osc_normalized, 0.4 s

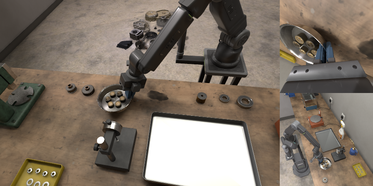R 283 -432 46, 18 -27 -95, -52 79 -32, 6. Camera 720 -260 628, -60 -17 -78, -18 98 -8

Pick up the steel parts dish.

[0.050, 0.175, 0.314, -0.075, -0.058, 0.287, 1.00]
